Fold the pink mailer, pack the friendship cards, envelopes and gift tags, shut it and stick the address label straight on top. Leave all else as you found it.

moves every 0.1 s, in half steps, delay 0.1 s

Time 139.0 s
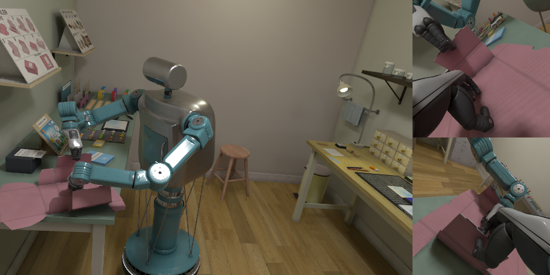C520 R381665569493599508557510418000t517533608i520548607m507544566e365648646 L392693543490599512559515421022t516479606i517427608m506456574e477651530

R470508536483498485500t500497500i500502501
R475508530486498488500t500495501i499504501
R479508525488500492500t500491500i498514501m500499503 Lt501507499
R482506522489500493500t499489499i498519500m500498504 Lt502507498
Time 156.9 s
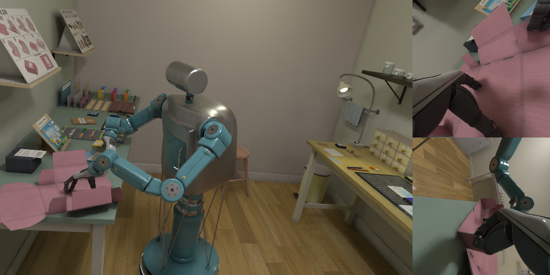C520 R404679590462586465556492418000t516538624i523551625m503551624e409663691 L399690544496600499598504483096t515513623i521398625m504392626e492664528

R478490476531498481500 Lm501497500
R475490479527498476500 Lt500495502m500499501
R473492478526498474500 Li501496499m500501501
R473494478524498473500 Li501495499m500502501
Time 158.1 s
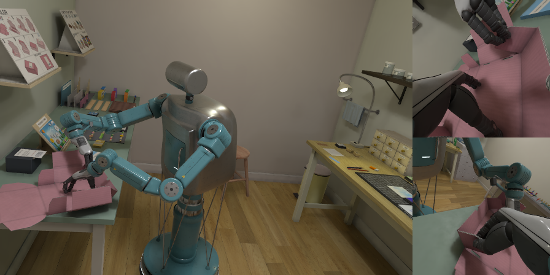C520 R392675580516597517561504421000t515538624i518550625m503551625e397647649 L399691544497600499598502483096t515514622i521394624m504389624e491664528

R466532476498498494500 Lt501493502m501511503
R469540481494500499500 Lm501512503
R476538486 Lt501492502m501513503
R486526496497500502500 Lt501491502m501514502
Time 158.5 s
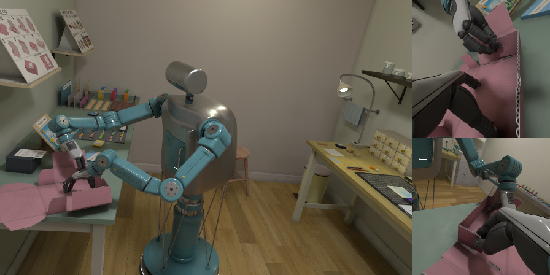C520 R386679575522596517562500422000t516539623i521551625m504552626e398642640 L399691544497600499598503482096t515514622i521395624m504389624e491664528

R494518499 Lt501490503m501514503
Lt501489503m501515503
Lm501515503
R498510504t500511497i499492497m500496498 Lm501515502
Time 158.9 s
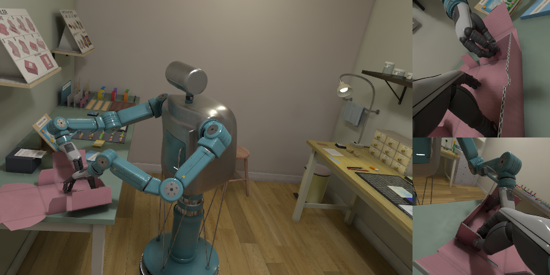C520 R385681574521597515562499422000t516539623i521551625m504552626e399642639 L398691544497600499598503482096t515514622i521395624m504391625e491664528

R502504509501504502500t500502500i500499500m500499500 Lt500491502m501515502
R507496512500508503500t500499500i500501500m500501500
R511492514500510503500t500499500i500501500m500502500 Lt500492501
R507480515498512504500t500498499i500502499m500503499 Lt499493501
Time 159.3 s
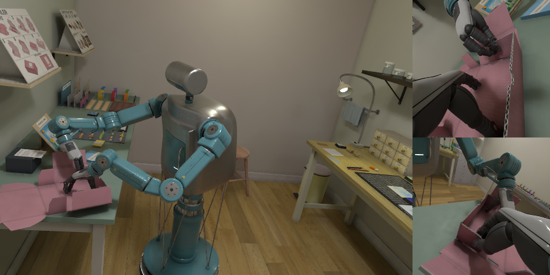C520 R386680575521597515560499420000t515538624i521552626m504552626e398644642 L398690544497600499598503482096t516514622i521395624m504394625e491664528

R500452516491516507500i500502500m500503500 Lt499494501
R485434510483520511500t500492500i500511500m500510500
R465440495478516515500t500487501i500515500m500514500 Lm500512503
R444458475478506517500t500490501i500512500 Lm500511503
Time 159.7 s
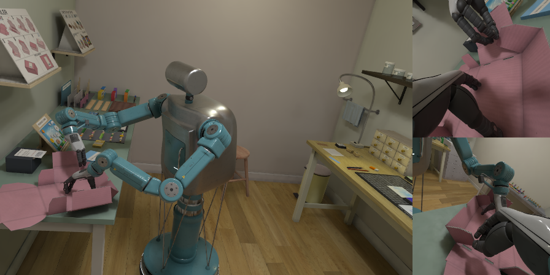C520 R386671578516599506551497414007t515535623i521556625m504557625e396646652 L398690544497600499598503482096t515513622i521395624m504395625e491664528

R428480461477498519500t500495501
R419496450477494519500 Lm501510502
R415502448478492520500
R425514447480492523500 Lm501509502
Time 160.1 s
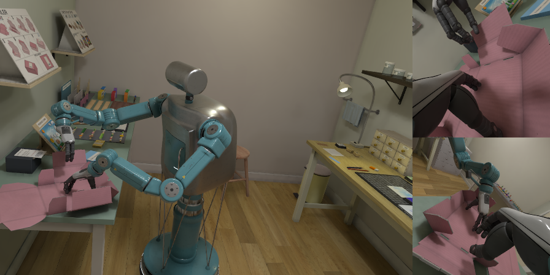C520 R371665571503599490551490414029t515525625i521568625m504569625e395640648 L398690544496600499598504482096t515513622i521395624m504396626e491664528

R446542448487494526500
R468554457495496522500 Lm501508502
R486538476
Lm501507502
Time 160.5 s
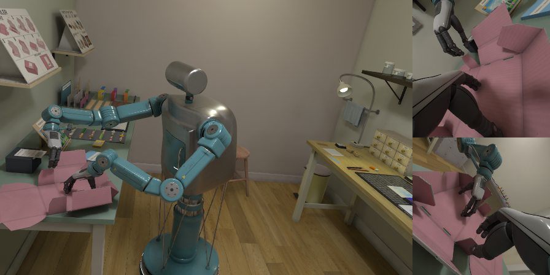C520 R359671561488597480556490418029t515525625i521568625m504569625e397635638 L398690544496600499598504482096t515513622i521395624m504396626e491664528

hold
hold
Lm501506501
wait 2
R498504497 Lm501505501
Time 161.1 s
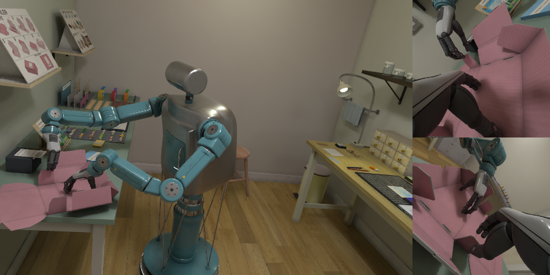C520 R359672560486597480557491418029t515525625i521568625m504569625e397635637 L398690544497600499598503483096t515512622i521395624m504395625e491664528

Lm501505502
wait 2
Lm501505502
Lm500504501
hold
R497504500
hold
Lm501503502
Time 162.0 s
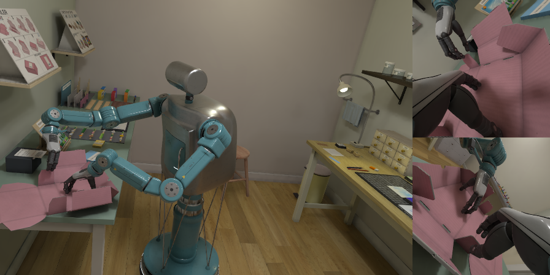C520 R359673560486597480557491418029t515525625i521568625m504569625e397635637 L399690544497600499598503483096t515512622i521395624m504395625e491664528

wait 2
R496514495499500498500t500506500i500496500m500496500 Lt499495501
R492526493t500507500i500495500m500495500 Lm501503502
R492530493499498498500i500495500m500495500
R494526492t500506500i500495500m500495500 Lm501502501
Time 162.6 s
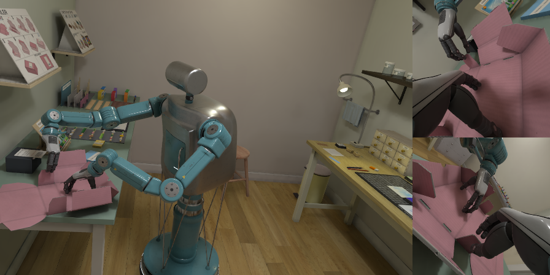C520 R358675559487597479556490418022t516529625i521565625m504566625e398635636 L399690544497600499598503483096t515512622i521395624m504395625e491664528

R497518492t500505500i500495500m500495500
R498512494501500502500t499505500i500495500m500495500
R498508494504500502500t499506500i500494500m500495500
R498508494505500503500t500506500i500494500m500495500 Lm500501501
